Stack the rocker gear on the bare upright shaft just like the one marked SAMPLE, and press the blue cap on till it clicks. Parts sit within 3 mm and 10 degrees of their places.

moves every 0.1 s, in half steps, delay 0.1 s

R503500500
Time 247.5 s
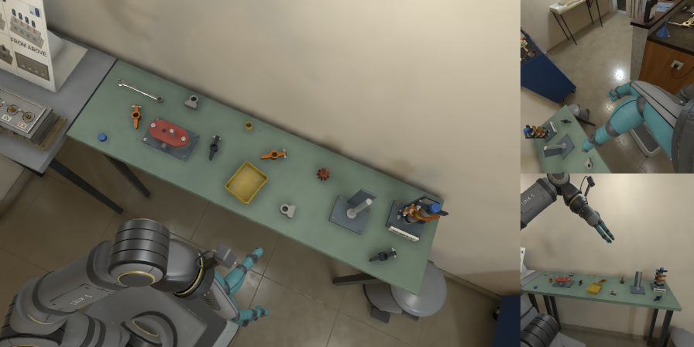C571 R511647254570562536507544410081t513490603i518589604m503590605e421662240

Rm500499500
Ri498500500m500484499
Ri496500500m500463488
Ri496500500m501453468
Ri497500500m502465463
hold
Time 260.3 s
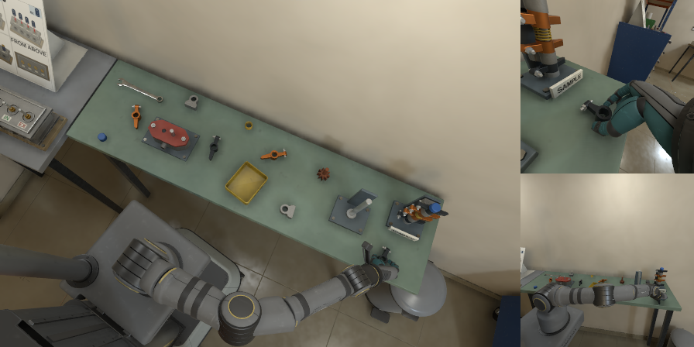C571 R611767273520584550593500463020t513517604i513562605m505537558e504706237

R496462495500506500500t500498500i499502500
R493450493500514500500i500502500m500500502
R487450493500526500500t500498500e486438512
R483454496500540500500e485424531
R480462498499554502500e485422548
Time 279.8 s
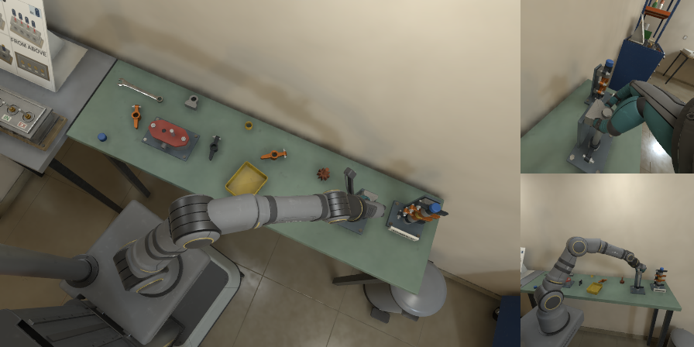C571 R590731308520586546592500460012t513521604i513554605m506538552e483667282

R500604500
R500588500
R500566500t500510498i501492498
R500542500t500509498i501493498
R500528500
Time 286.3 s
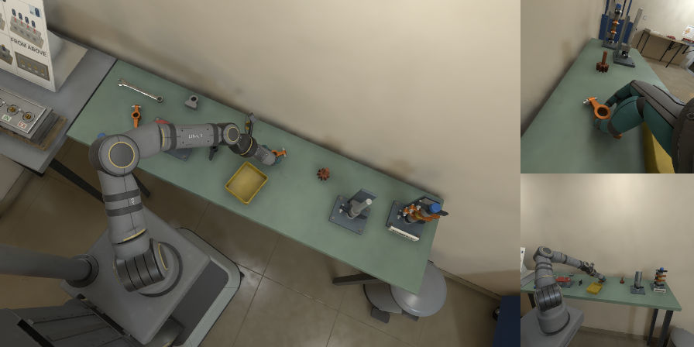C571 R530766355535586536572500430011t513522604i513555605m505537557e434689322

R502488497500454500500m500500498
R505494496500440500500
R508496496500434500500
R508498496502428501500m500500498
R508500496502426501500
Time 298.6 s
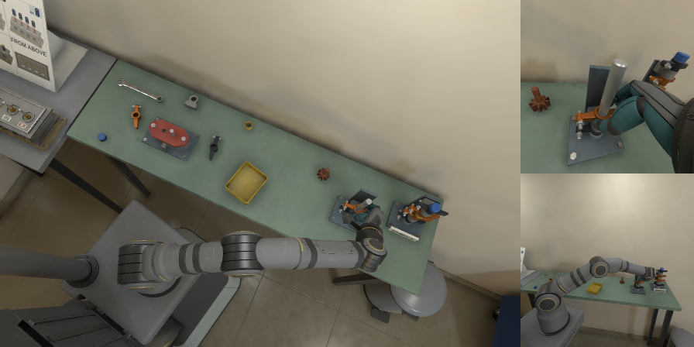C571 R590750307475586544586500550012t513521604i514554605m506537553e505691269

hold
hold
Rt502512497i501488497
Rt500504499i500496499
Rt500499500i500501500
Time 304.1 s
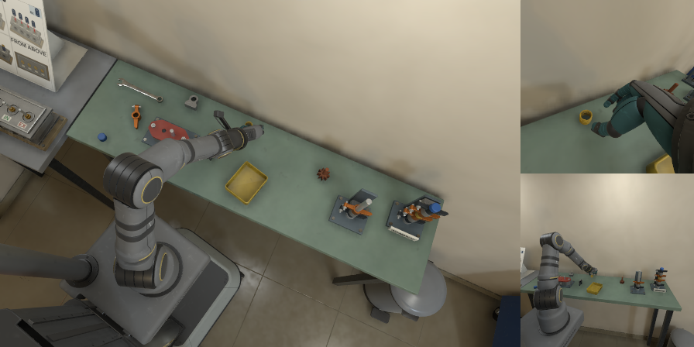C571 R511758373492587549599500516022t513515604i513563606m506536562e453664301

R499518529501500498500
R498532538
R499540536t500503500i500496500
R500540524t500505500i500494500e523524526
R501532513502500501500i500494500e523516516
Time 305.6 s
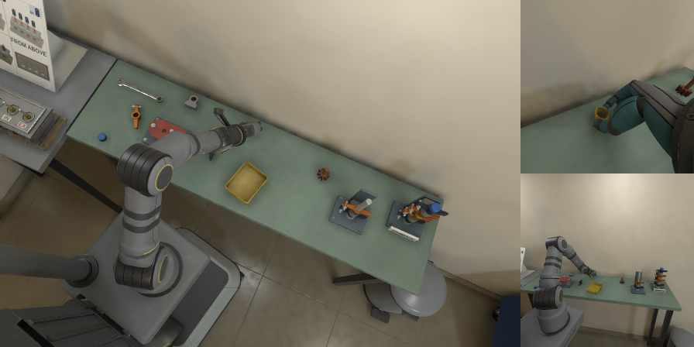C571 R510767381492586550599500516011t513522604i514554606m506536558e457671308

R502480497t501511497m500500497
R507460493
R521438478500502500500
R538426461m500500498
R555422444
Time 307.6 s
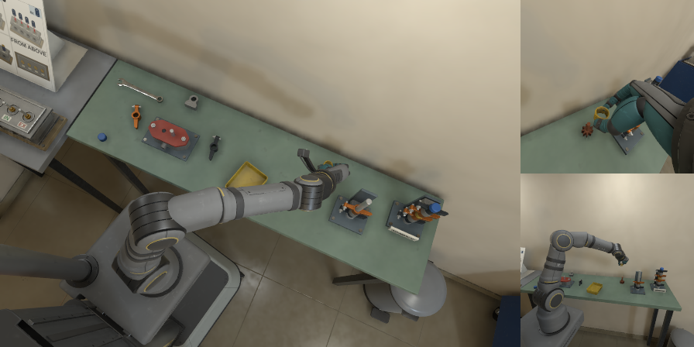C571 R564719328493586550599501512011t513522604i513554605m506537553e467659280

R589474416
R591484418500502497500
R587498427
R579512438501504498500
R557526462
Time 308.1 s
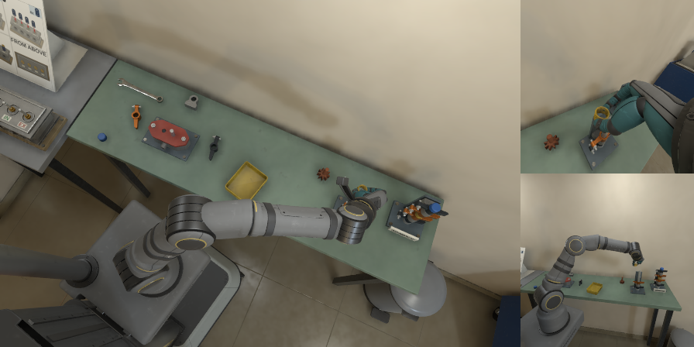C571 R583715310494586550599500511011t513522604i513554605m506537553e481666281

R536532484
R516524499
R506512502498502499500
hold
R500500500
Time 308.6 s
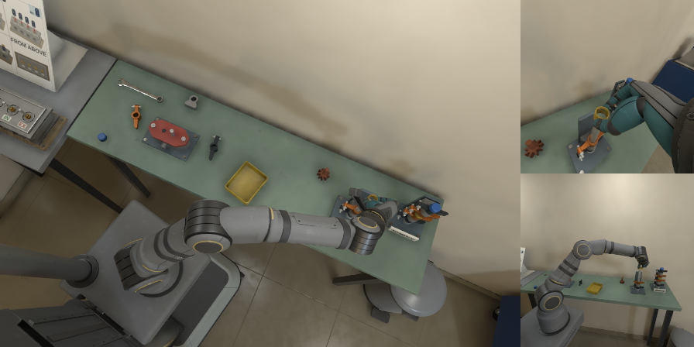C571 R590720307495586550600500510011t513522604i513554605m506537553e489672280

hold
hold
hold
R499500502
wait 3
R500504500
R502508501
R502512501
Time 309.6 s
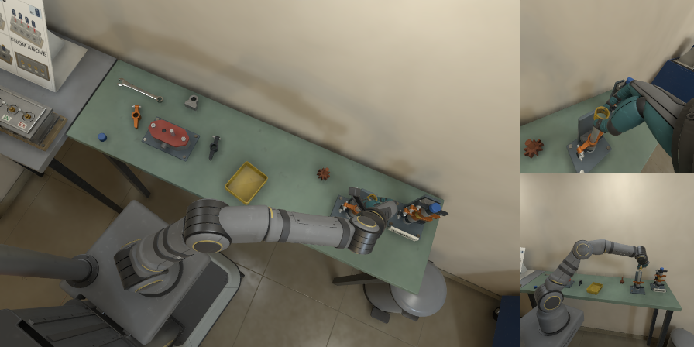C571 R590720307495586550600500510011t513522604i513554605m506537553e488672281

R502512501
R500512500
R500514500
R499518502
R499524502
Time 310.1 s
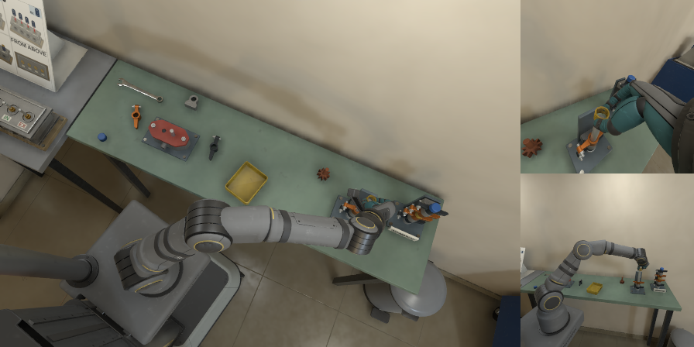C571 R590723307495586550600500510011t513522604i513554605m506537553e489672281

R500532500
R500544500
R500564500
R500580500
R500574500
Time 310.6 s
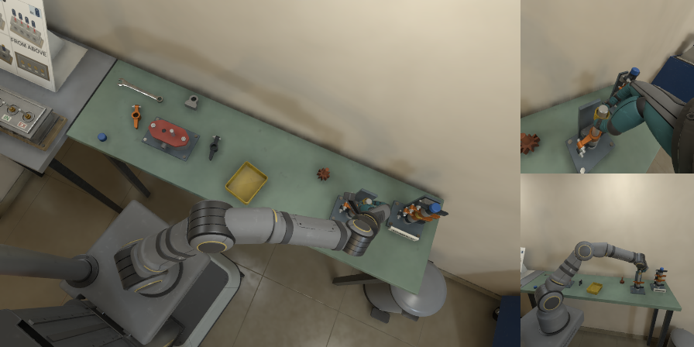C571 R590731307495586550600500510011t513522604i513554605m506537553e490673281

R500558500
R499536502
R500526500
R500516500
R500512500
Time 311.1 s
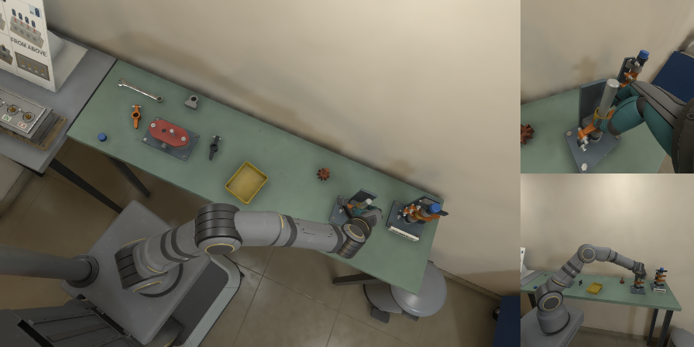C571 R590744307495586550600500510011t513522604i513554605m506537553e493676280

hold
R500504500
hold
hold
hold
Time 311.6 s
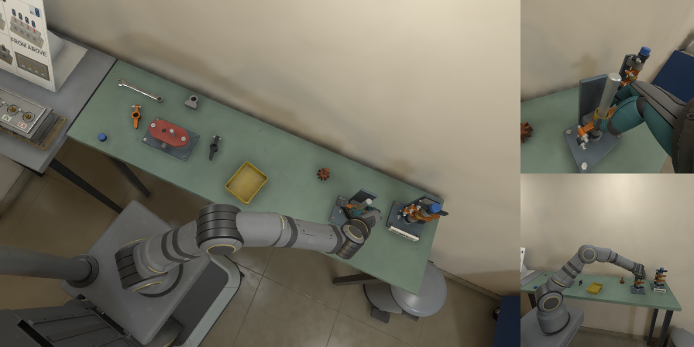C571 R590745307495586550600500510011t513522604i513554605m506537553e494677280

Rt500506499i501494499
Rt500499500i500499500
Ri500501500
Rt500498500i500501500
Rt500498500i500502500
Rt500497500i500503500
Rt500496500i500506499m500499503
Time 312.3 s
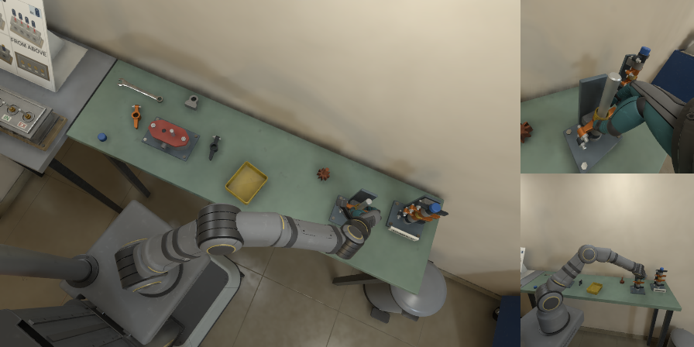C571 R590746307495586550600500510015t513519604i513556606m506537553e494677280

Rt500498500m500500505
Ri500503500m499500506
Rt500501500m499500505
R501492498m500500504
R502478494m500500502
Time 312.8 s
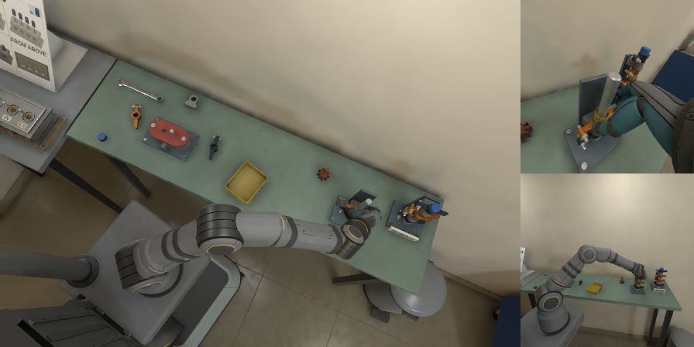C571 R590746307495586550600500510020t512517604i513562605m505537559e494677280

R502464480t500497500i500503500m500500502
R501454461
R492454453500502500500i500502500
R473462459500506500500
R444470482502512501500
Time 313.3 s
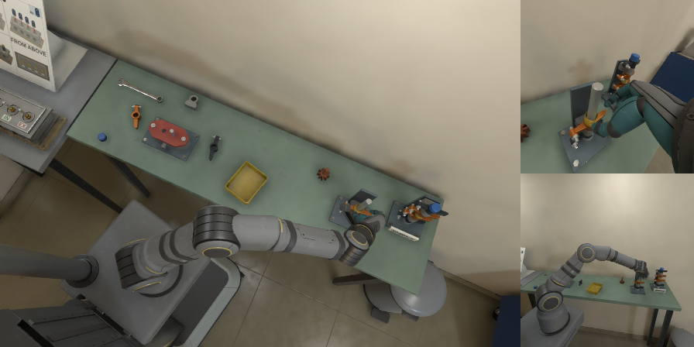C571 R590738301496586550600500509023t512515604i513565606m505537562e492674278

R414476507502518501500
R393480529504522501500
R383482547504522501500
R383484557507520500500
R385486565509518501500
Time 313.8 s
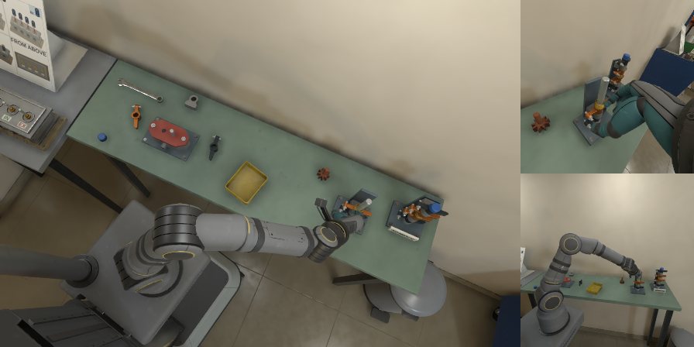C571 R572733303503585553600499496023t512514604i513565606m505537562e473661276

R393486566512518501500
R405488565512516501500
R417490561510514500500
R433492553507510500500
R446492545507508500500e461496492
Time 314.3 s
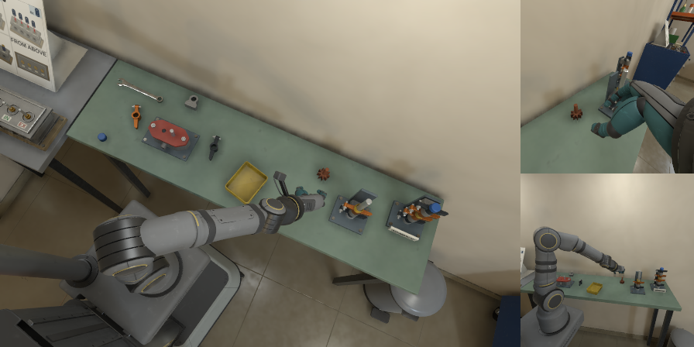C571 R549730317511581558598500482023t512514604i513565606m505537562e454655269

R455490539507506500500e458502507
R458494534506506499500e450514518
R452486539507508497500e442504530
R435490557507510497500e426508545
R420492571508512499500e404518559
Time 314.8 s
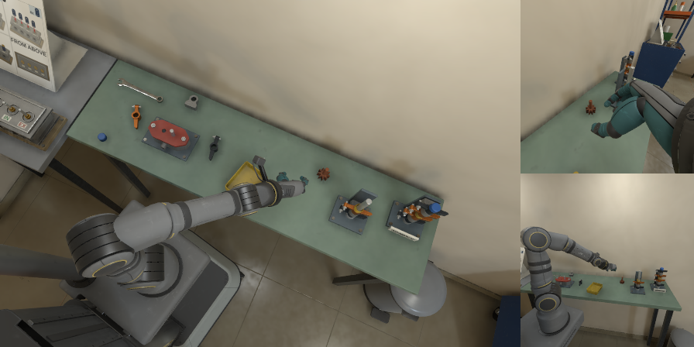C571 R538727325515577561597500477023t512514604i513565606m505537562e444654270

R406494580508512499500e383534567
R399494583508514499500e375550565
R397496582506512499500e372566556
R396496580504512501500e377580542
R395500578502512501500e386588532
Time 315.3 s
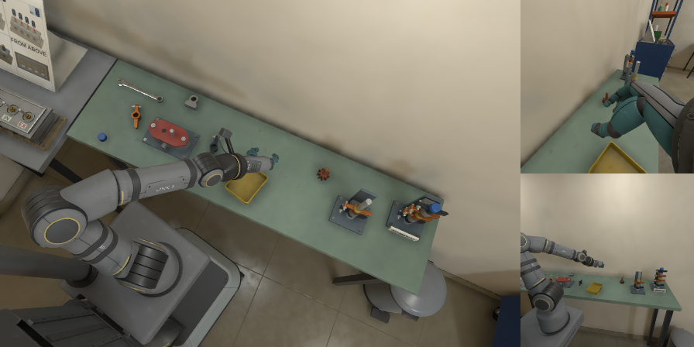C571 R518725342523573564594499467023t512514604i513565606m505537562e419662284

R394502576500512503500
R392504572496512502500
R391506570495512504500
R387510565492512504500
R387514562492512504500
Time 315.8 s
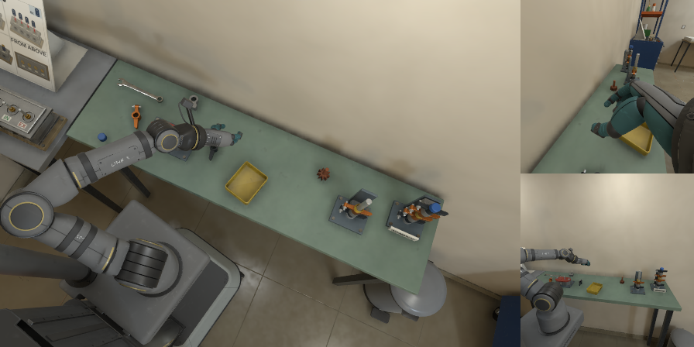C571 R494726358529574561591500458023t512514604i513565606m505537562e397683289

R386520556491510506500
R385524551490510507500
R384528545489510509500
R385530541486510510500e496518509
R386536536486508510500e505502511
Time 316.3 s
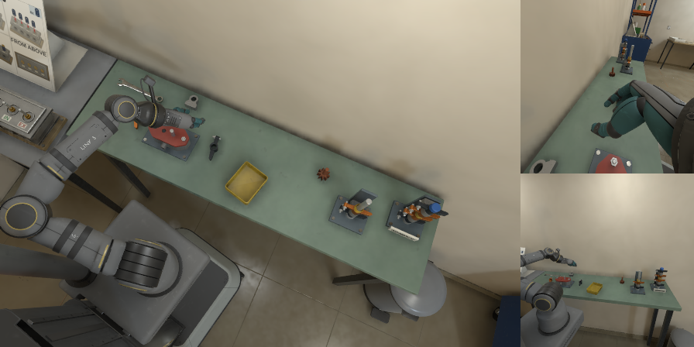C571 R468731370531579553586500449023t512514604i513565606m505537562e390696289

R383538532486508510500e508496513
R384542528489508509500e506506516
R384544525491508509500e506508522
R386548522491508509500e509510526
R387550520493506507500e510518531
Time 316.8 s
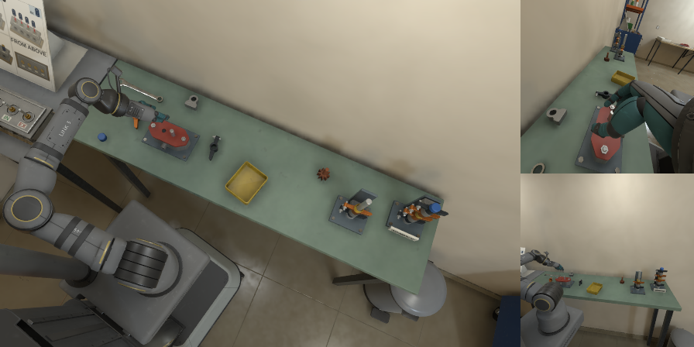C571 R441740377530585543582499443023t512514604i513565606m505537562e390698293

R391556518494506505500
R397562517497506505500e509538536
R418560515e512528538
R442554513499504504500
R469534510
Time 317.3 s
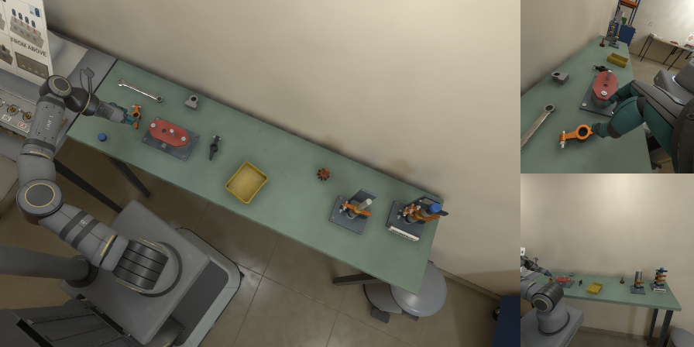C571 R417753380530588537579499439023t512514604i513565606m505537562e392705300

hold
R499502502
hold
hold
hold
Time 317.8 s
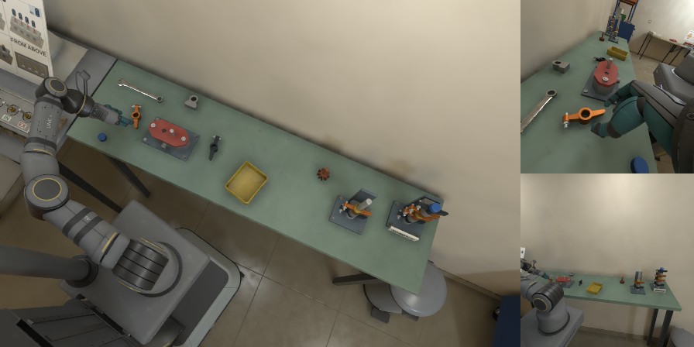C571 R413758381529588537579500438023t512514604i513565606m505537562e393707303

hold
hold
R504498501
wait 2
R513508512
R524518522
R529532528500498500500
R526540526t500503500i500496500
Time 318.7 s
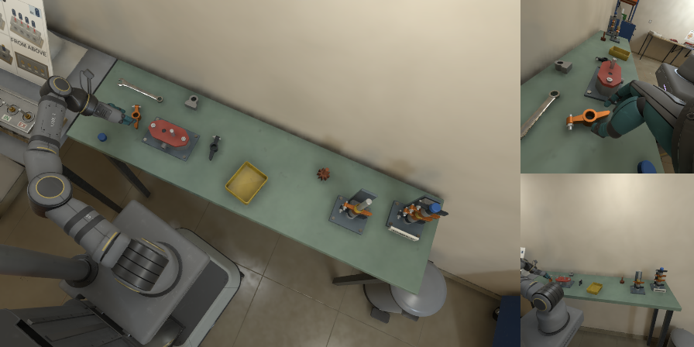C571 R415760384529588537579500438023t512514604i513565606m505537562e394708304

R519538518t500505500i500494500
R512530511t500505500i500494500e510512514
R507518505t500504500i500494500
Rt500504500i500494499
R503500500i500494499
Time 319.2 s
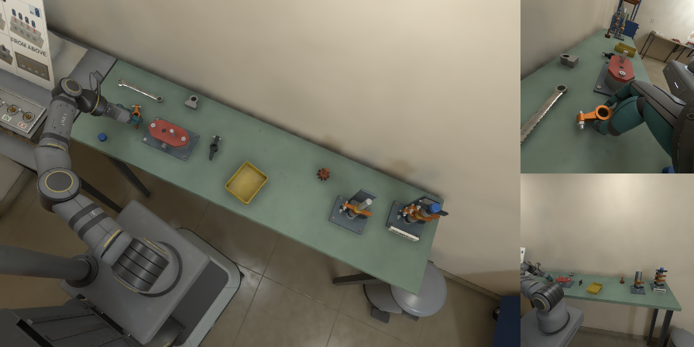C571 R418767387529588537579500439015t513520604i513557606m505537562e396712308

Rt500501500i500497499
Rt501507498i501491498m500500499
Rt501514496i502486496m500500497
Rt502516496i503484495
Rt501516496m500500497
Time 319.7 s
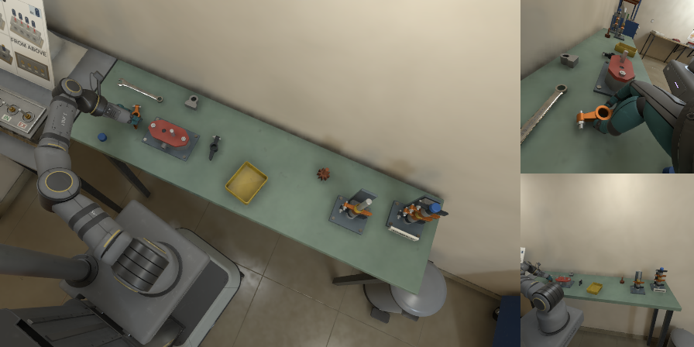C571 R418767387529588537579500439012t513521604i513555605m505537560e396712308

Ri502484495m500500497
R503494500
R503478500m500500497
R508456499500498500500
R527428497500490500500
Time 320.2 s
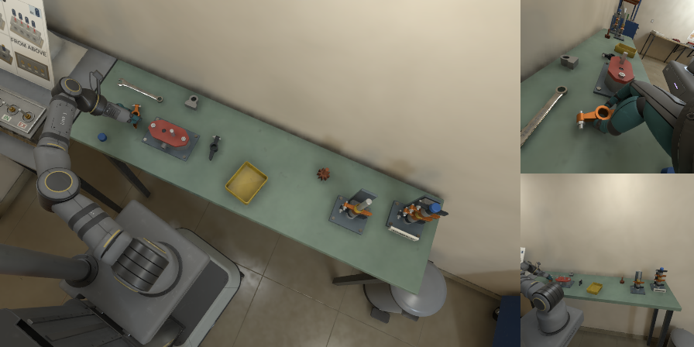C571 R418765387529588537579500439012t512521604i513554605m505537556e396711308

R551408494500482500500m500500498
R573400494500474500500
R591404494500470500500e501418454
R603410493500468500500m500501499
R611418489500466500500
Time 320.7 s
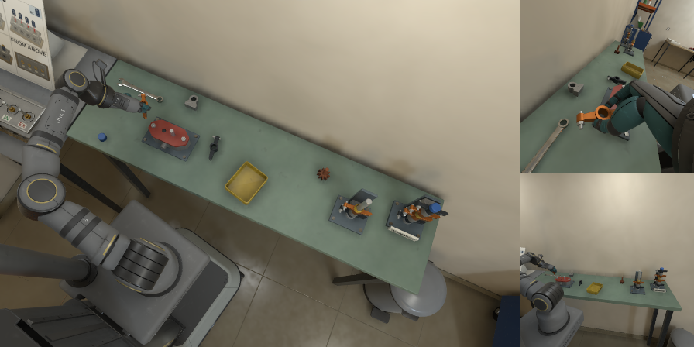C571 R431745386522588542588500453012t512521604i513554605m505537554e395698300

R615424484501466498500
R617432478501466498500
R620438470501468498500
R623446465500470500500
R623454458500472500500e558426463
